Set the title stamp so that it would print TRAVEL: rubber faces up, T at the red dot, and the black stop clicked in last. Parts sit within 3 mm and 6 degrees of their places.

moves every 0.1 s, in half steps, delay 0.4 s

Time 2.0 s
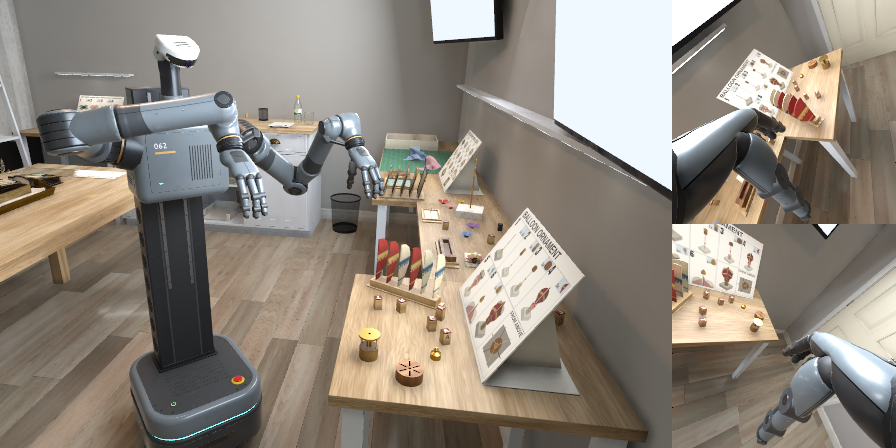C520 R449586519500600499556499417096t517487622i529606624m506607625r482607621e354542500 L521600606500600500443500582096t517513622i529394623m506393625r482393621e464612675

hold
L511506499
L528514497
L543522495
L552526493
L552526493
L543522493
L528516495
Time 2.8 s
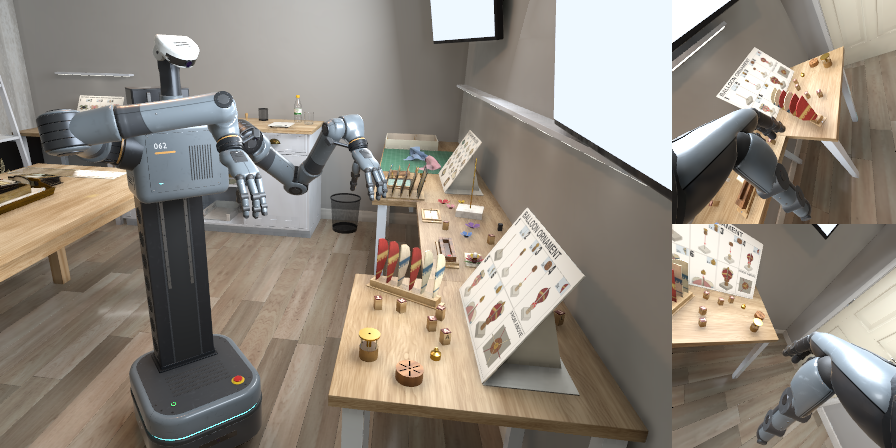C520 R449586519501600499556499417096t517487622i529606624m506607625r482607621e354542500 L527602606500600500443500582096t517513622i529394623m506393625r482393621e465611675

L511506499
hold
hold
hold
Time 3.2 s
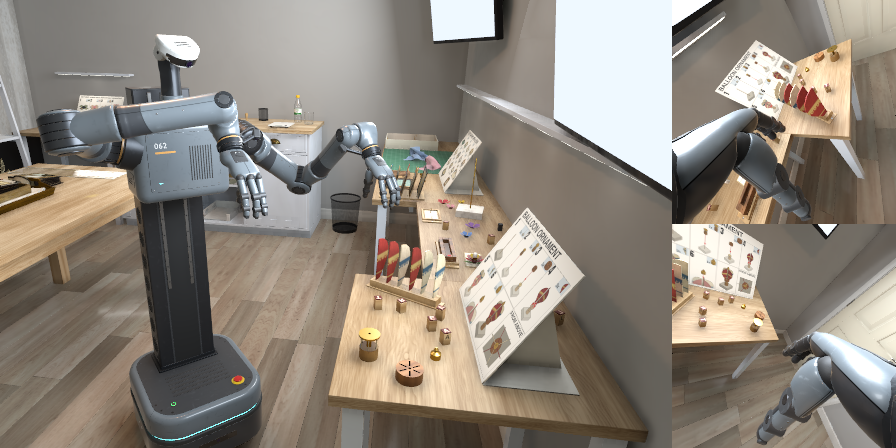C520 R449586519500600499556499417096t517487622i529606624m506607625r482607621e354542500 L536607605499600500443499582096t517513622i529394623m506393625r482393621e468610673

R500494500 L500494500
R500482500e500484500 L500484500e500484500
R500468500e500466500 L500468500e498468499
R498454499e500456500 L498454499e500456500
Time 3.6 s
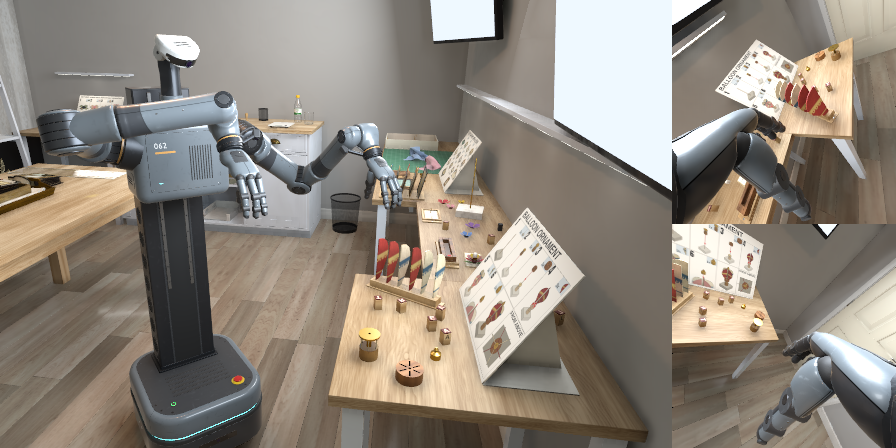C520 R449586519500600499556499417096t517487622i529606624m506607625r482607621e354542500 L536607605500600500443500582096t517513622i529394623m506393625r482393621e468610673

R498446501e499454502 L498444499e504452499
R500448500e500454500 L500448500e504454499
R500458500e500456500 L500458500e500458500
R500460500e500458500 L500460500e498460499
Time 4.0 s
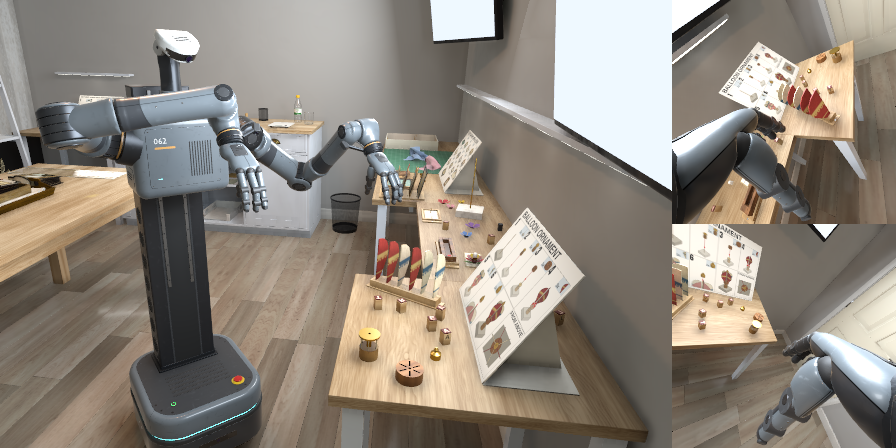C520 R449581519500600500556499417096t517487622i529606624m506607625r482607621e354538500 L536602605500600500443500582096t517513622i529394623m506393625r482393621e468607673

R500458500e500458500 L500458500e500458500
R500458500e500458500 L500458500e499458502
R498466501e500462500 L499466502e495462503
R498480501e501472498 L499480502e493472502
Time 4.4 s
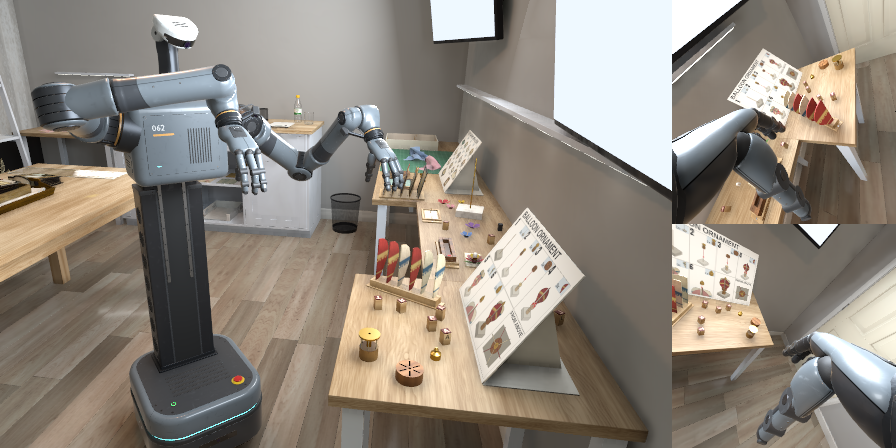C520 R449569519500600499556499417096t517487622i529606624m506607625r482607621e354526500 L536590604500600500443500582096t517513622i529394623m506393625r482393621e469594672

R500494500
hold
L501500498
hold
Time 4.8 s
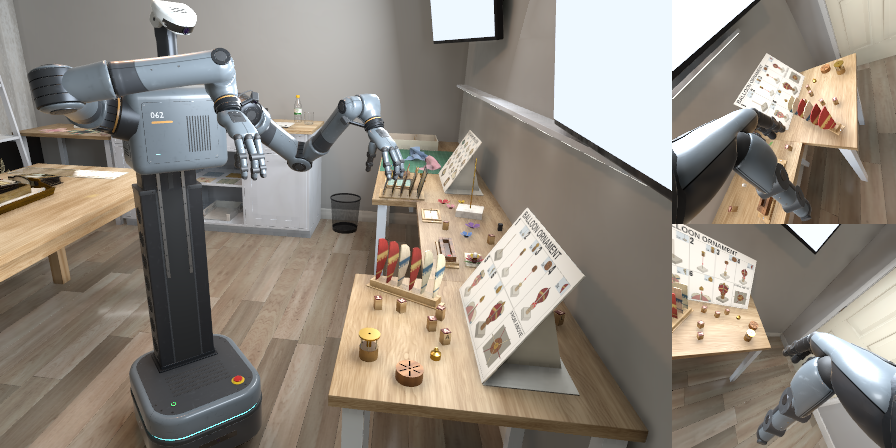C520 R448562519500600499556499417096t517487622i529606623m506607625r482607621e354518500 L536583605500600500443500582096t517513622i529394623m506393625r482393621e468586673

hold
B502500498
B508500493
B517500485
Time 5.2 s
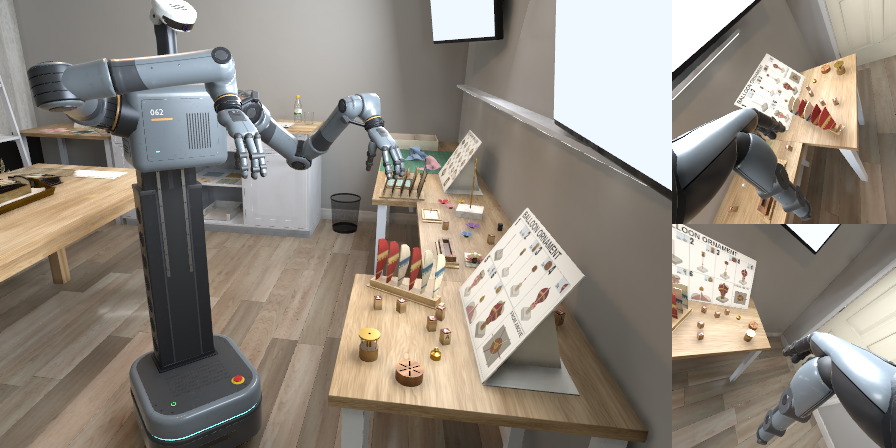C520 R449562519500600500556499417096t517487622i529606623m506607625r482607621e354518500 L536584605500600500443500582096t517513622i529394623m506393625r482393621e468586673

B527499477
R503504490 L503502490 B536499469
R501504490 L501502490 B543499463
L500500494500502500500 B550498458
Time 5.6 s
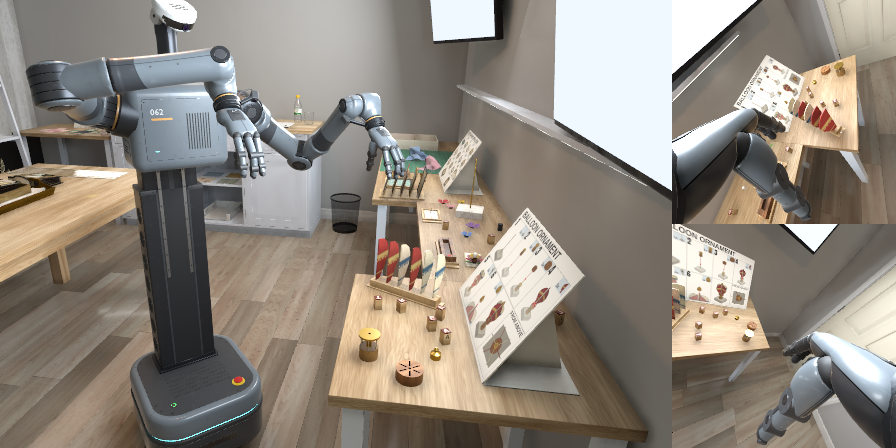C520 R448562517501600499555499416096t517487622i529606624m506607625r482607621e354518499 L537583602500600500444500583096t517513622i529394623m506393625r482393621e469586671

B556497452
B562497448
L500500494 B565497446
B568496443
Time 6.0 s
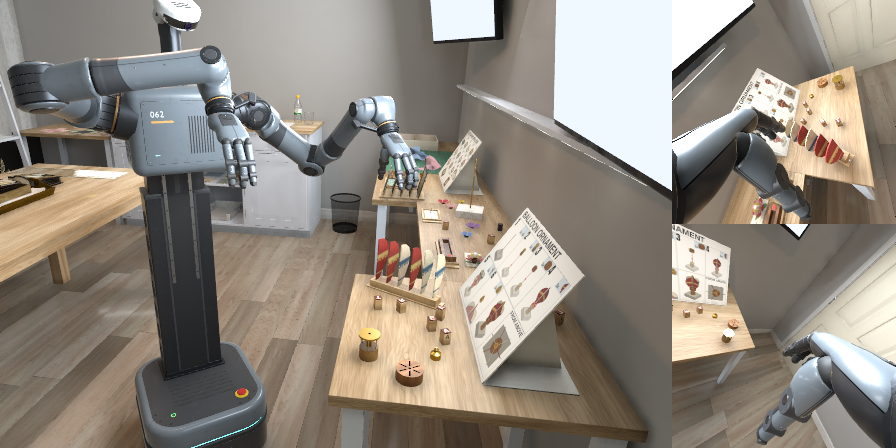C520 R447562491500600499545499411096t517487622i529606623m506607625r482607621e350518484 L544583565500600500455500589096t517513622i529394623m506393625r482393621e485586642

B570496441
L496498499 B570496443
R496498501 B569496444
B566496445
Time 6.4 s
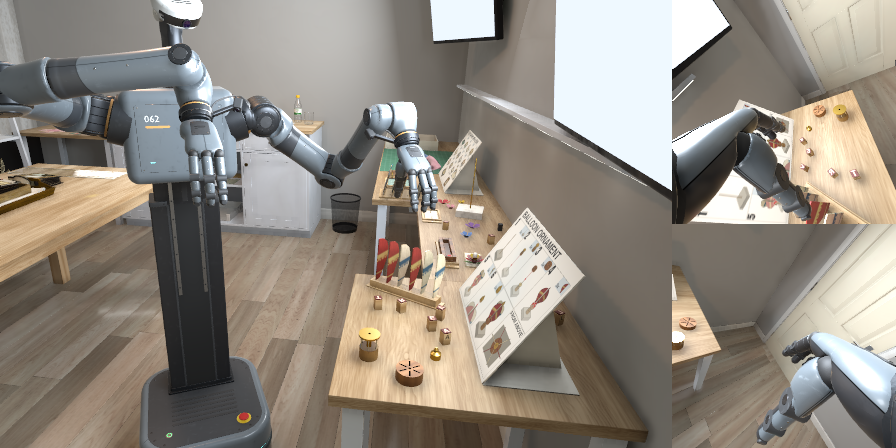C520 R440562461500600499532499405096t517487622i529606623m506607625r482607621e345518470 L547583520500600500468500595096t517513622i529394623m506393625r482393621e498586610

B563497448
B558497453
B553497456
B547498462
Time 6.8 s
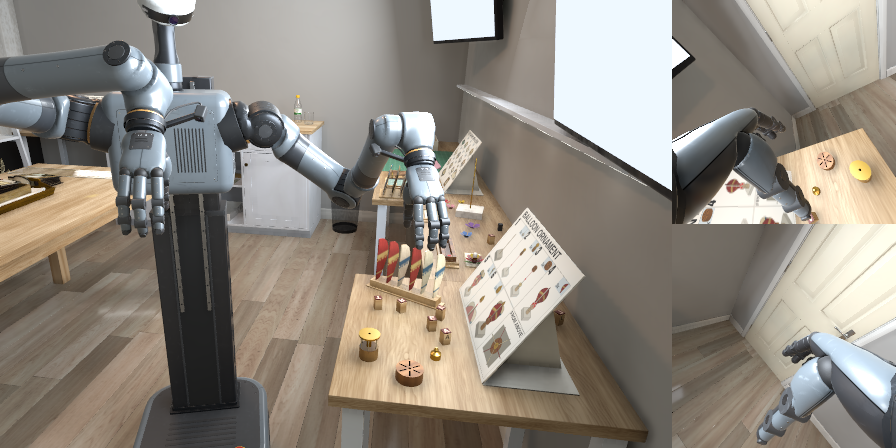C520 R426562424500600499514499401096t517487622i529606623m506607625r482607621e333518451 L542584463500600500485500599096t517513622i529394623m506393625r482393621e509586561

B539498470
R501498504 L500498506 B530499476
B521499483
R504496507 L504498509 B512499491
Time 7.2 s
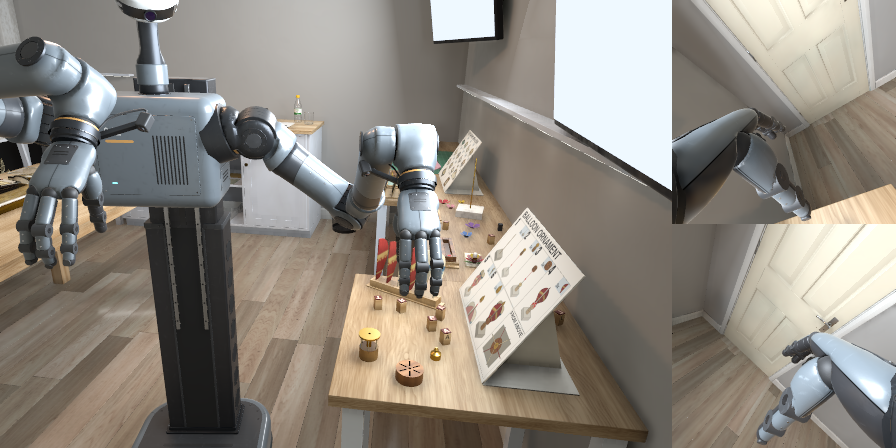C520 R408562394500600500499500400096t517487622i529606623m506607625r482607621e319518433 L528584414500600500501500600096t517513622i529394623m506393625r482393621e512586510

B504499498
B500499507
B499499517
R499500502 B500499529
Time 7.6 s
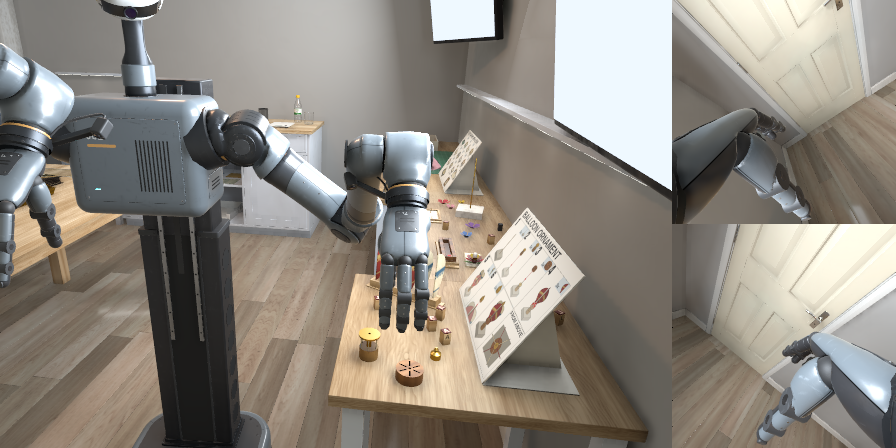C520 R401562384500600500494500400096t517487622i529606623m506607625r482607621e315518428 L522584398500600500506500600096t517513622i529394623m506393625r482393621e511586496

R501502498 L502500501500498500500 B500499540
B500499551
R504500501 B500499559
B500499566
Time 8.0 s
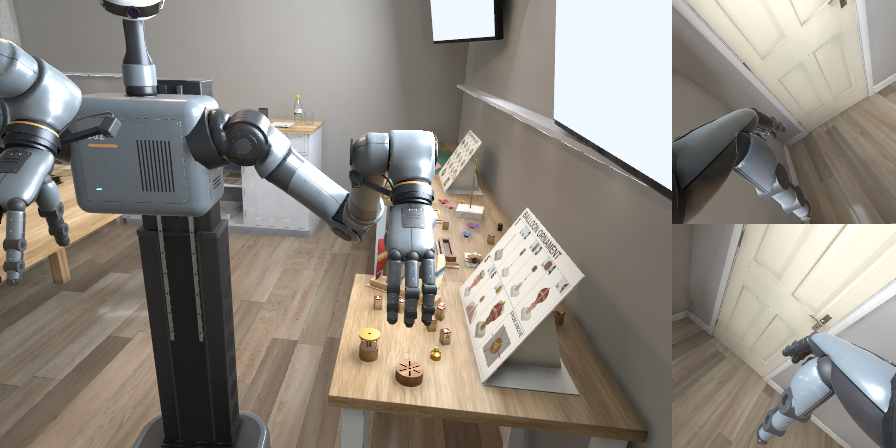C520 R407562385500600499498499400096t517487622i529606623m506607625r482607621e319518424 L528583405500600500502500600096t517513622i529394623m506393625r482393621e511586500

R501498502 L501500502 B500499572
B500499577
L499500502 B500499579
B501499580
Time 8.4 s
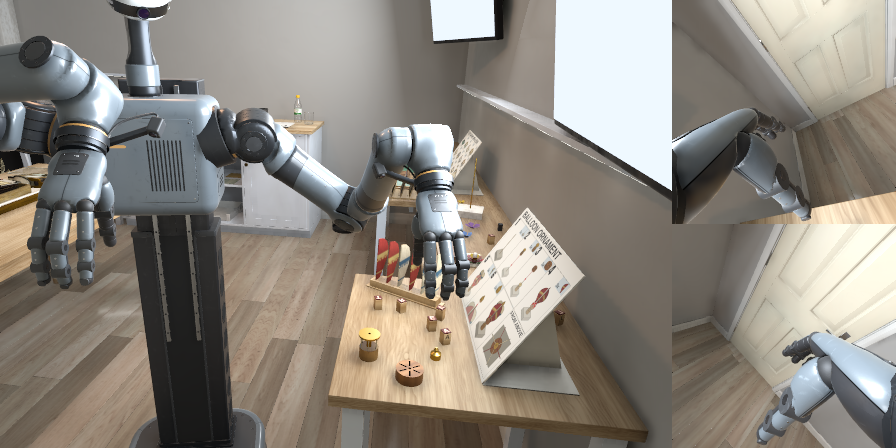C520 R425562387500600499513499401096t517487622i529606623m506607625r482607621e330518415 L542583425500600500486500599096t517513622i529394623m506393625r482393621e512586513

L499498502 B501499579
B501499577
B501499574
B501499568
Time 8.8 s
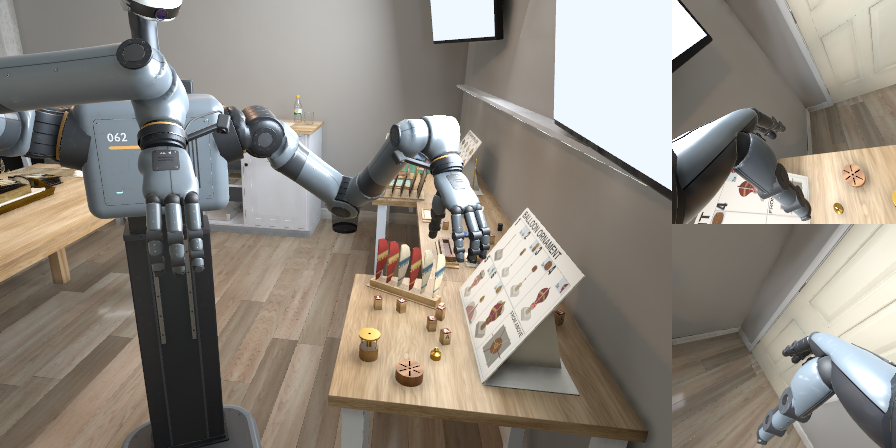C520 R457562399500600499538499407096t517487622i529606623m506607625r482607621e360518399 L560584465500600500461500592096t517513622i529394623m506393625r482393621e506586545

B501499561
L499500498 B501499552
B501499542
B500499532
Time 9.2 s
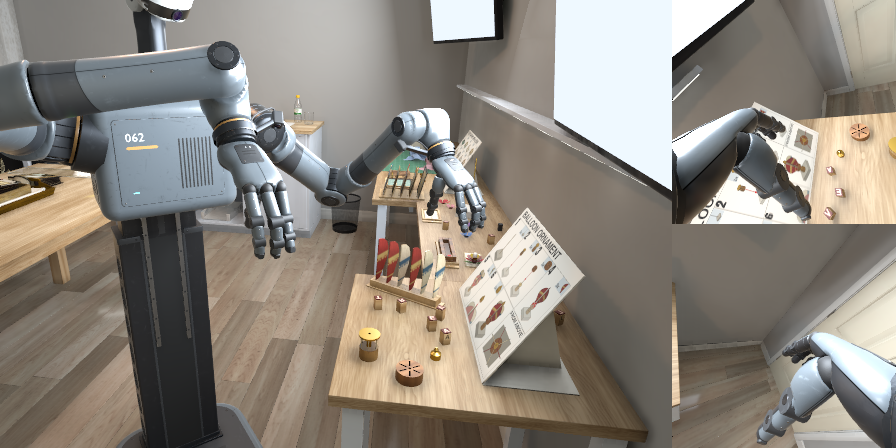C520 R480562414500600499557499418096t517487622i529606623m506607625r482607621e386518393 L566583502500600500442500581096t517513622i529394623m506393625r482393621e496586568

R497500497 L499498498 B500499521
L499498498 B501499510
L499498496
R499500496
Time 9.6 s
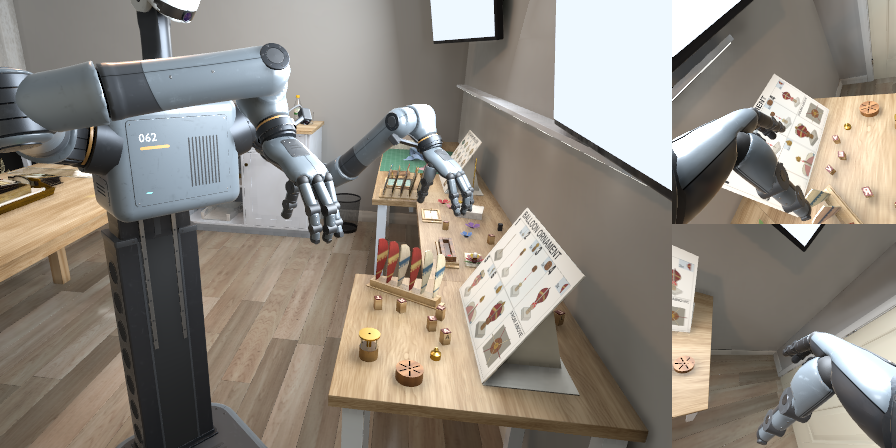C520 R492562425500600499567499426096t517487622i529606623m506607625r482607621e399518393 L566584522500600500432500574096t517513622i529394623m506393625r482393621e489586579

hold
hold
hold
B500500500
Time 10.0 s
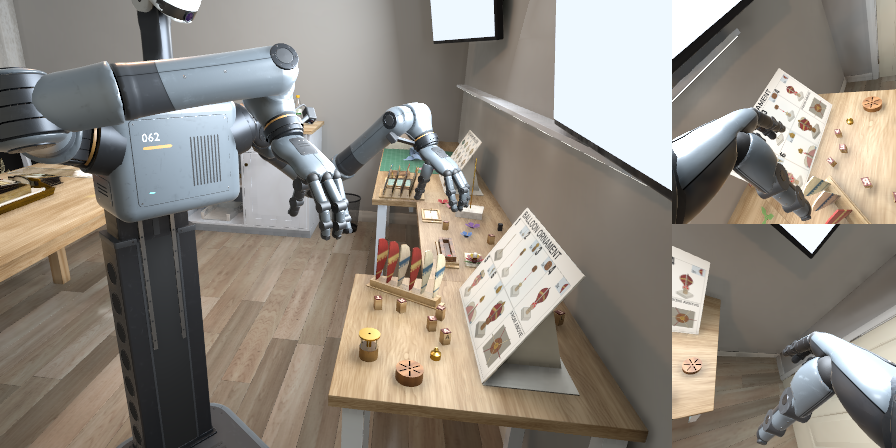C520 R494562427501600500569499428096t517487622i529606623m506607625r482607621e403518393 L566583526500600500430500572096t517513622i529394623m506393625r482393621e487586582

Lm500509501r500504501
Lm500534493r502523500
Li500501500m500555472r505557482
Lm500549457r504559456
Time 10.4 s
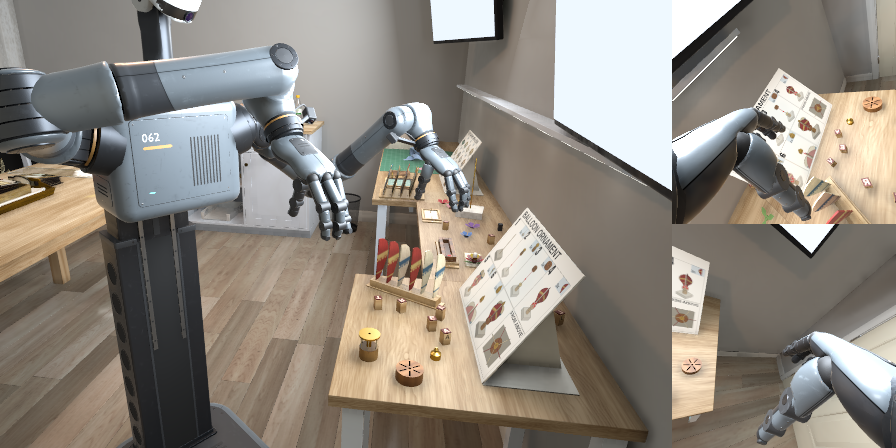C520 R494562427501600500569499428096t517487622i529606623m506607625r482607621e403518392 L566583526500600500430500572096t517513622i529394623m506393625r482393621e487586582

Lm500527463r502538451
hold
Lm500502493
Lm500500494r500500494
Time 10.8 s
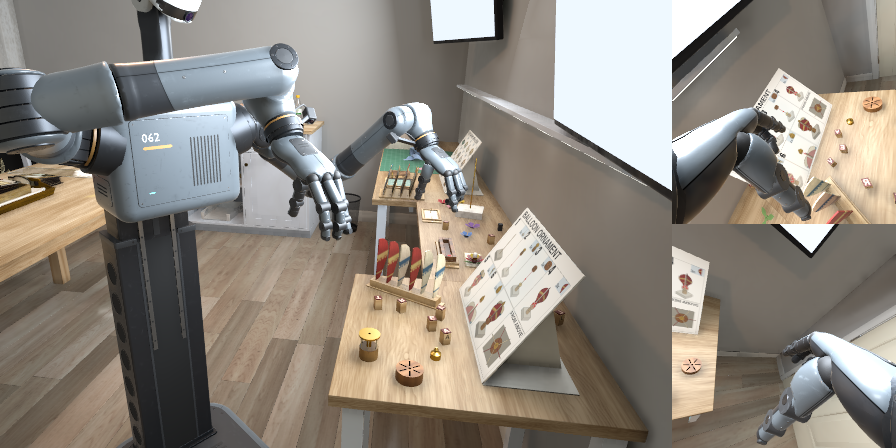C520 R494562427501600500569499428096t517487622i529606623m506607625r482607621e403518392 L566583526500600500430500572078t517513622i529395624m506440608r486437613e487586582

L497506497t500496501i499509501m500500496
L491522487501502496500t500491502i499514502r500500497
L485542477502506492500t500489501i499515501
L478562467505506489500t500488500i499513500
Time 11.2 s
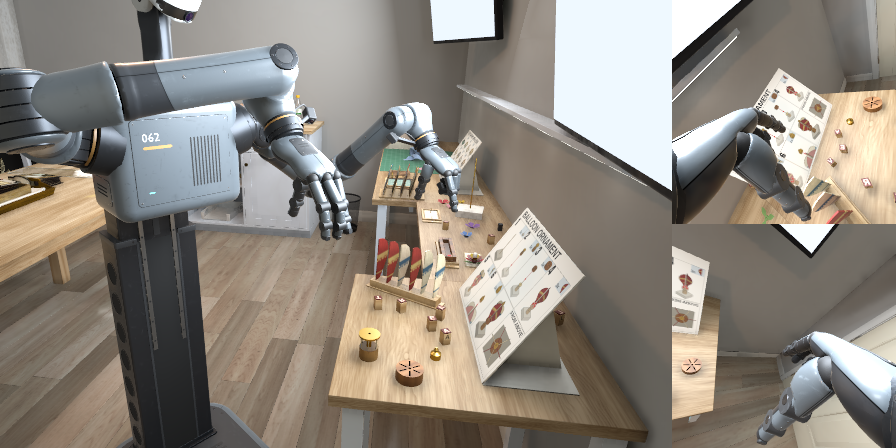C520 R494562427501600500569499428096t517487622i529606623m506607625r482607621e403518392 L566583526500600500430500572071t517513622i529395624m506456579r487460571e487586582

L474574460505506489500t500488500i499511500
L470582457503508488500t500487500i499512500
L470586459503510488500t500486500i499511500
L470590465505512489500t500488500i500505500
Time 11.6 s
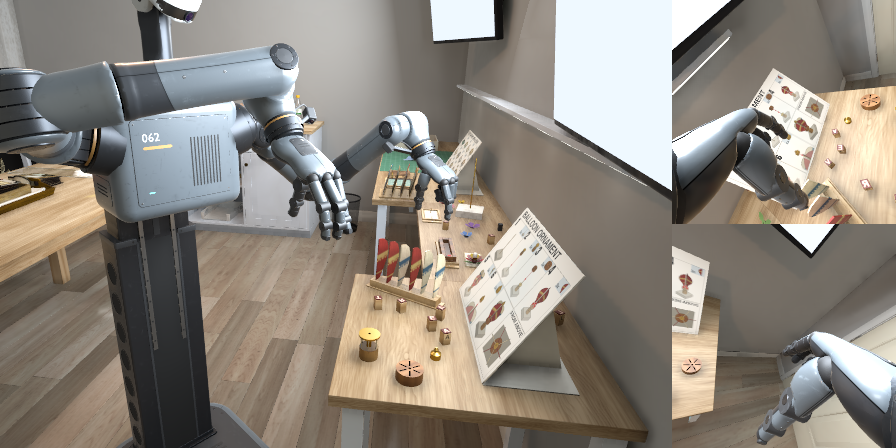C520 R494562427501600500569499428096t517487622i529606623m506607625r482607621e403518392 L564590523504600501432502573053t517503624i527410625m506456575r487460567e484588582

L465590476506514487500t500501500
L453586498506512485500t500494499i499510498m500500498r500500498
L439578517507510483500t500501500i500502500m500500499r500500499
L431572527507504481500t500496500
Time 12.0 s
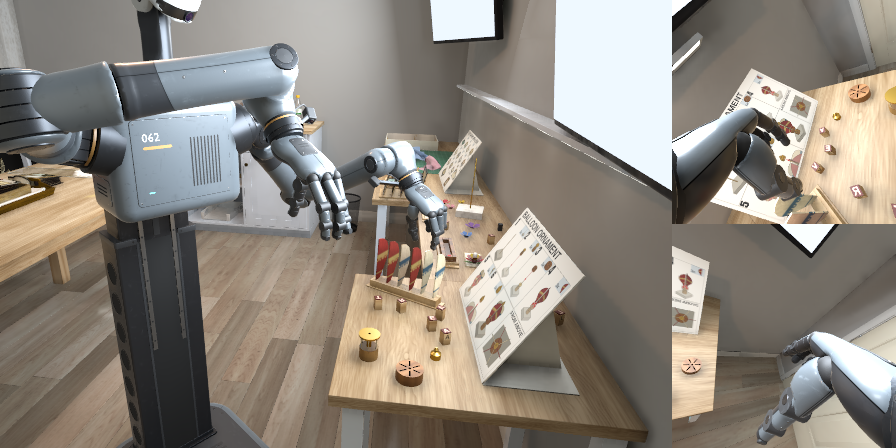C520 R494562427501600500569499428096t517487622i529606623m506607625r482607621e403518392 L557610513513599504438505579028t517485623i526425625m506456575r487460567e471595582

L430566529505500481500t500495500i500502500
L437558526504500486500t500499500i500499500m500500501r500500501
L449548521504500493500t500499500
L460538516
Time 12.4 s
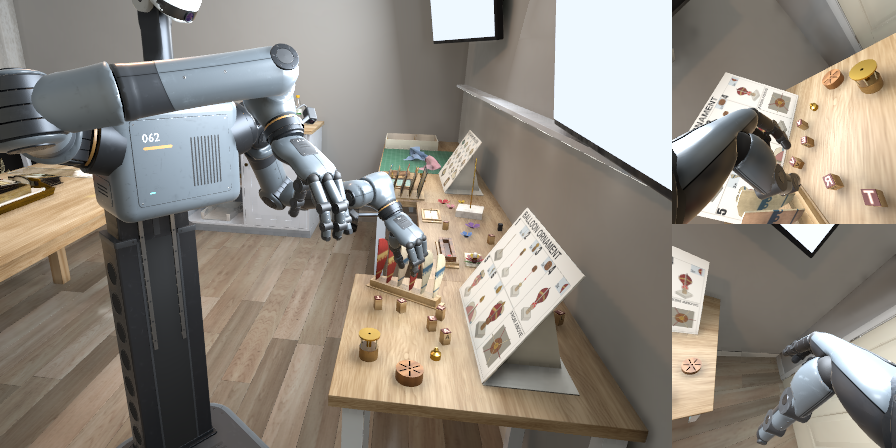C520 R494562427500600500569499428096t517487622i529606623m506607625r482607621e403518392 L545628515526596508445508583025t517484623i526428625m506456574r487460566e451596586

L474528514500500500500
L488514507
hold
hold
